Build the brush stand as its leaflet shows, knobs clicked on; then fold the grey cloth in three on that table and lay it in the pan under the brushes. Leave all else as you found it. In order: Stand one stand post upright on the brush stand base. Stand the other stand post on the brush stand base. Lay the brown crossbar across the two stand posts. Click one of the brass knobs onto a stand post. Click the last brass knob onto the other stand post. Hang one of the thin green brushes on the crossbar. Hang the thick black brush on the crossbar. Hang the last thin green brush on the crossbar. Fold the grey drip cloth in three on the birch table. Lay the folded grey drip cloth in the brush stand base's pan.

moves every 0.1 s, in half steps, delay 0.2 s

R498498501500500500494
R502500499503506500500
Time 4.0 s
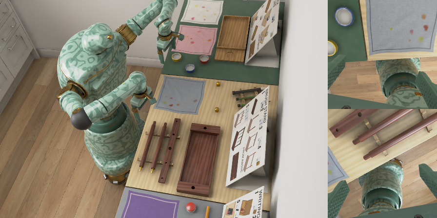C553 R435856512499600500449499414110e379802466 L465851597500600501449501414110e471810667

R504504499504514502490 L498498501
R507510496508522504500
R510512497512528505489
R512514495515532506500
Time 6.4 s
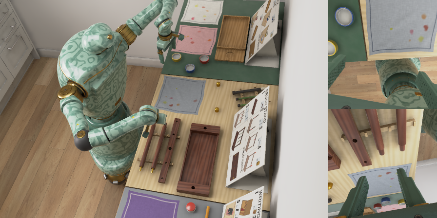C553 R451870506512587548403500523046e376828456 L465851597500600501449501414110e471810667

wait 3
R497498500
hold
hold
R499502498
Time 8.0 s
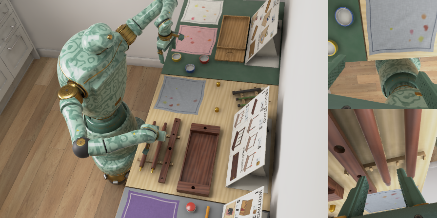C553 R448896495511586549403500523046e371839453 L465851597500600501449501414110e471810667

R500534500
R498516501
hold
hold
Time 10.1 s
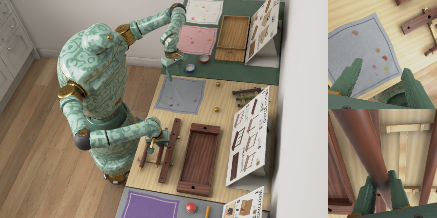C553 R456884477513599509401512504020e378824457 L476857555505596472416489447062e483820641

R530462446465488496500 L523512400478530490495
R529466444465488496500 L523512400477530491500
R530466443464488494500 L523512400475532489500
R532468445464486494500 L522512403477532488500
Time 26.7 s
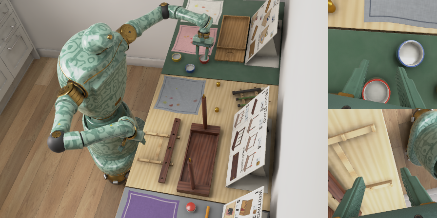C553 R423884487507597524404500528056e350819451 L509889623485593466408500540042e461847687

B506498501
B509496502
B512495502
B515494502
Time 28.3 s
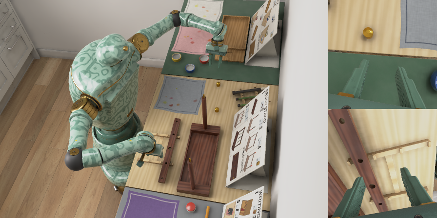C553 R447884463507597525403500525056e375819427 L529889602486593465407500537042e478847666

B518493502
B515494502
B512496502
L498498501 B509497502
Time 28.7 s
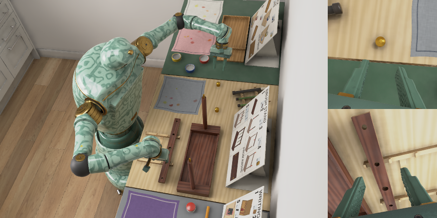C553 R452885458506597525403500524056e381819420 L533889598486593465407500536042e483847660

R498498501 B506498501
hold
hold
hold
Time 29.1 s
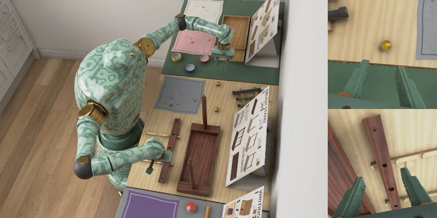C553 R455884457506597525403500524056e384819418 L535889596487593465407500536042e485847658

hold
hold
R504508520
R509518545
R513528565
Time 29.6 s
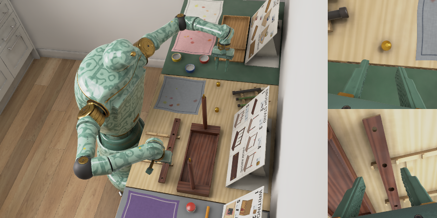C553 R455884457507597525403501524056e384819418 L535889596487593465407500536042e485847658

R516536575
R516542581
R516544575
R511550553502498499500
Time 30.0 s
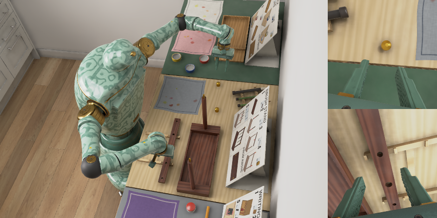C553 R458893473506597524403500524056e396821420 L535889596487593465407500536042e485847658

R505554530e532522507
R502546512e519518504
R500530503
R498516501
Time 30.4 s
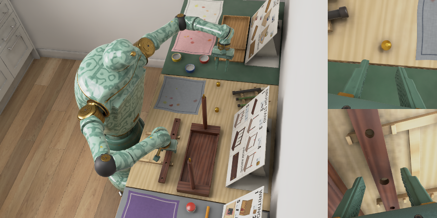C553 R460902481506597525403500523056e405825422 L535889596487593465407500536042e485847658

hold
R500500500500500500500
R500498500500500500460
R500498500500500500460
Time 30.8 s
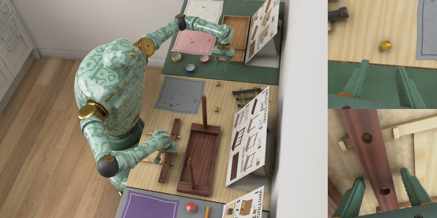C553 R460905481506597525403500523056e405826422 L535889596487593465407500536042e485847658

R499498498500500500460
R497500500500500500490
R498500501500500500490
R498498501500500500490
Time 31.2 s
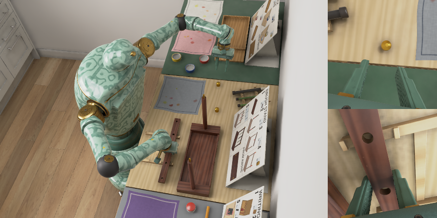C553 R460905481506597525403500523031e405826422 L535889596487593465407500536042e485847658

hold
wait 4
R502474499 L490478485494498502500
R506446498 L480454467488496502503
R512418493 L471430454483496504500
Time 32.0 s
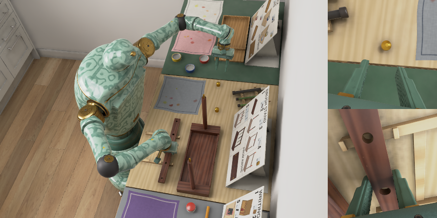C553 R460904481506597525403500523031e405826422 L534888595486592464406500535042e485847658

R519400489 L465418446480496507504
R528390487 L463412440477494507500
R531390487 L463410437477494507506
R534392484e503450519 L463410437477494507500
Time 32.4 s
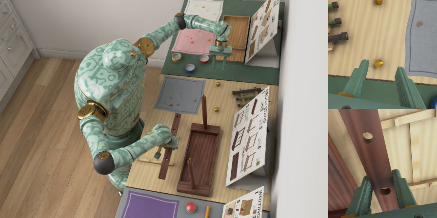C553 R463887479506597525403500523031e402817423 L529874586485587453405501532042e485845658

R535394483e507448523 L464410439477496507500
R535392483 L463410440477496507500
R535394483 L463412440477494507500
R539394481 L464410439477494507500
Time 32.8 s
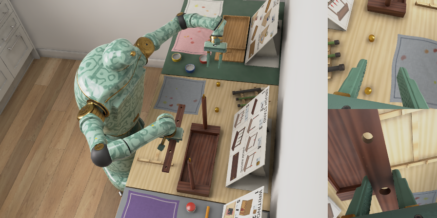C553 R470864476506597525403500523031e403806428 L521855573484577439404502528048e489845655

R542398478 L463410440475494508500
R547400478 L463410440475496508500
R552402477 L464412442477496507500
R562414471499502498500 L472424451481496505500
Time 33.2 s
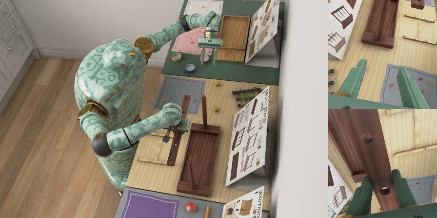C553 R479842472505597526403499523031e409797436 L514837560484565426403501523048e494844649

R571434469 L478440461485496504500
R559474477 L488466479490498503500
R538510486 L495488494
R518518493
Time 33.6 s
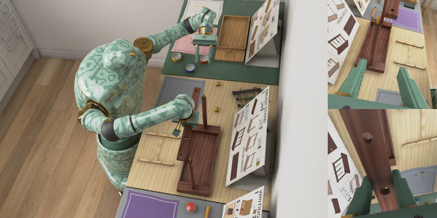C553 R494826466506596526403500523031e420793448 L508822550483555418402500520048e499842643

hold
hold
hold
hold
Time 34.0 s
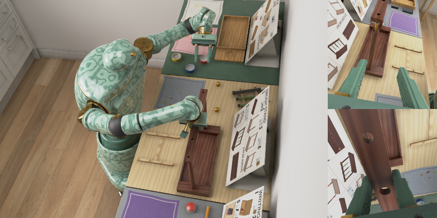C553 R496828465506597525403500523031e422795449 L508822550483555418402500520048e499842643

hold
hold
L500500500
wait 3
R500502503
R501506507
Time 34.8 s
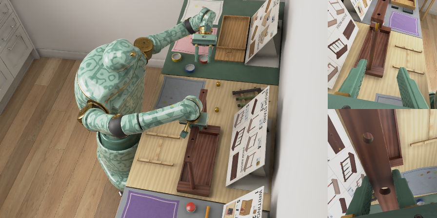C553 R496828465506597525403500523031e422795449 L508822550483555418402500520048e499842643

R501510507
R501512507
R500514503
R498516501
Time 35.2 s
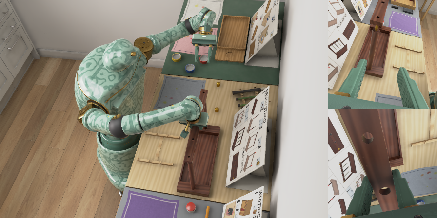C553 R497831466506597525403500523031e423795448 L508822550483555418402500520048e499842643

R498520501
R498524501
R498524501
R497518500
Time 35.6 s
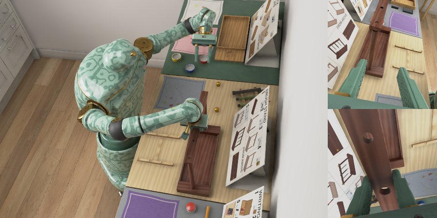C553 R497836466506597525403500523031e422797446 L508822550483555418402500520048e499842643

R497508500
hold
hold
hold
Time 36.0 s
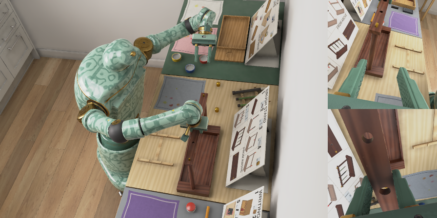C553 R496837467506597525403500523031e422798445 L508822550483555418402500520048e499842643

R500502500500500500521 L506520513507498499500
R500496500 L513546528514496498500
R499478498 L522568544521494498500
R493456498499496498500 L525580555529494497500
R476450512496484498500 L528586558531494497500
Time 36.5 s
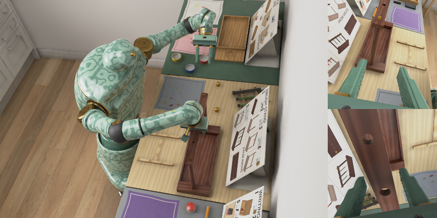C553 R497836466506597525403500523052e422798445 L511831555486562423402499517048e495843648

R462458529496472498500 L528588558531494497500
R454476541495466497500e472470500 L529588559530492495500
R454492544495464497500 L529586559530492495500
R456506545495462497500 L529586559531494497500
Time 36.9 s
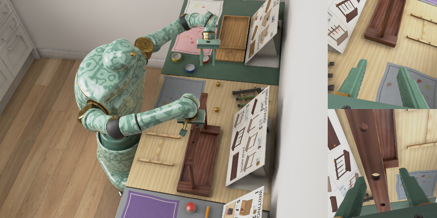C553 R491828470504597524400502509052e418792447 L516847566490576436401498513048e489843655

R461518544495462497500 L528586558531494497500
R465526542495464497500 L529586559530492495500
R465530542493464498500 L527584561529492497500
R468538543493464498500 L529584562531492497500
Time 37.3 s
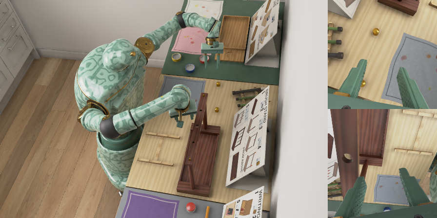C553 R482831480501598519402505479052e414791444 L523868580495589455400498508048e485842659

R470544541496464498500 L528582558531494497500
R471546540496464498500 L524570550526494497500
R472548542495464497500 L517552538519496497500
R474552543495464497500 L509528524512498498500
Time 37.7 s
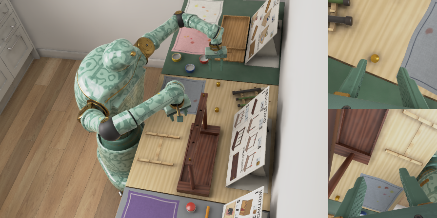C553 R476839488498599515410505456052e414793443 L529883591498596473400499503048e483844660

R475556542495464497500
R474558540495464497500 L500500500
R475558542495464497500
R475558542495464497500
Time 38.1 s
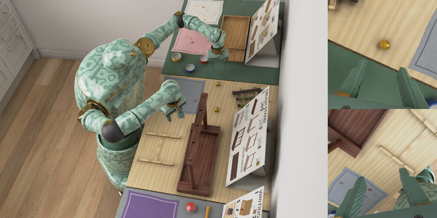C553 R471851497497599510425505434052e418796443 L531889595499598479400500502048e483844660

R475560542495464497500
R477562541495464497500
R477562541496464498500e530512520
R478562542495464497500e533514524
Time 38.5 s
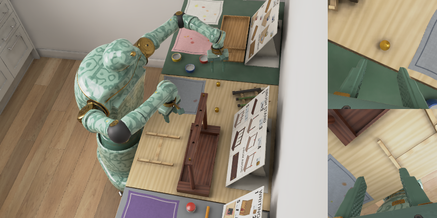C553 R465864505498600505445503416052e424800445 L531889595499598479400500502048e483844660

R477560541495466497500e536518527
R481550534496470495500
R485538526497476497500
R492520515
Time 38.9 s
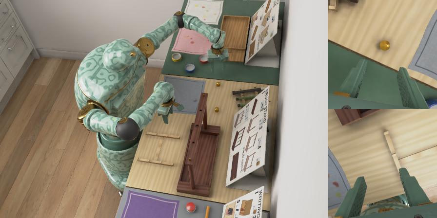C553 R461877514499600501469500405052e431803451 L531889595499598479400500502048e483844660

R497508505500496500500
hold
hold
hold
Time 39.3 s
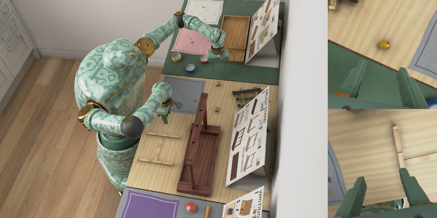C553 R460881516500600500477500403052e433804452 L531889595499598479400500502048e483844660

hold
L498524476
L497552453
L497568453
L498568470
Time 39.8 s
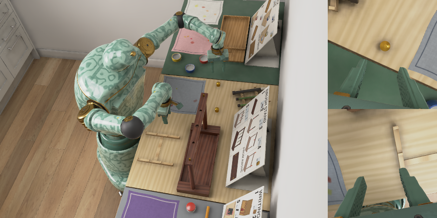C553 R460881516500600500477500403052e432804452 L530894590499598479400500502048e486848657

L498558488
L499544498
L500524500
L500508500
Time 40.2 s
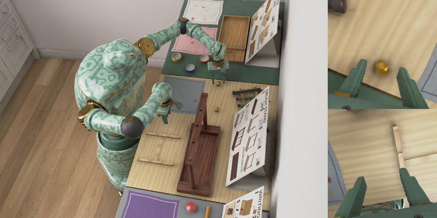C553 R460881516500600500477500403052e433804452 L530905586499598479400500502048e487853655

hold
L498498501500498500460
L498498501500498500460
L498498501500500500472
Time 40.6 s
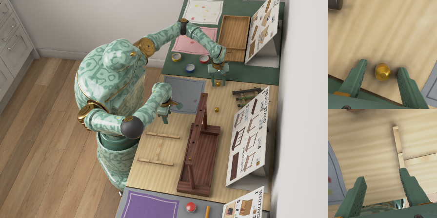C553 R460881516500600500477500403052e433804452 L530908586499598479400500502043e487853655

hold
hold
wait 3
L498476494500498500500
L496450485500496500500
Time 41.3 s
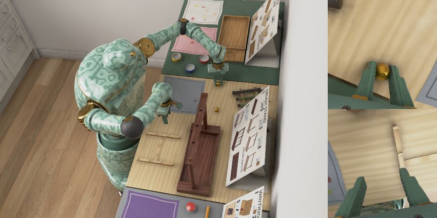C553 R460881516500600500477500403052e433804452 L530907586499598479400500502021e487853655

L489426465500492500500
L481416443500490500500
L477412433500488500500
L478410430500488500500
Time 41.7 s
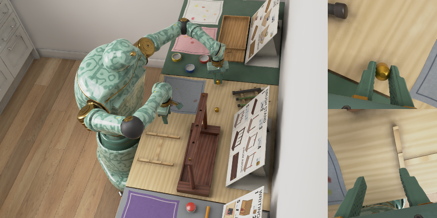C553 R460881516500600500477500403052e433804452 L528894579501598479400500496021e491852652

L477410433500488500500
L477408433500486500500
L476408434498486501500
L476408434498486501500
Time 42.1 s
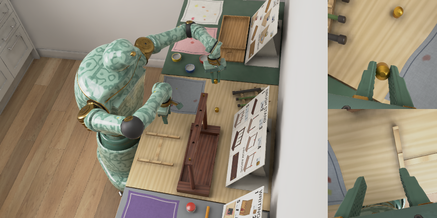C553 R460881516500600500477500403052e433804452 L524875565503598480401501486020e500847640

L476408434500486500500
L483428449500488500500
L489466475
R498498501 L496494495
